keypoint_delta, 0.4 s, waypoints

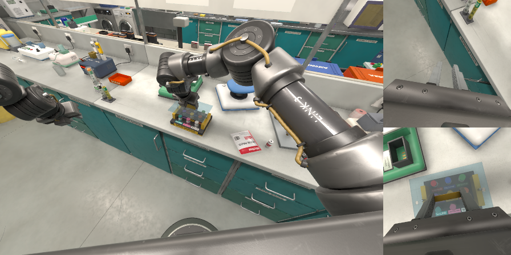R -4 448 546, 23 86 46, 90 0 -44, 59. L -494 403 404, -26 80 54, 90 -1 43, 26. Base. Camera 578, 0 76 65, 100 0 0

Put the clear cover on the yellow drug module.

R503500501508500496492500505 L503499501500500500500500500 B500500499
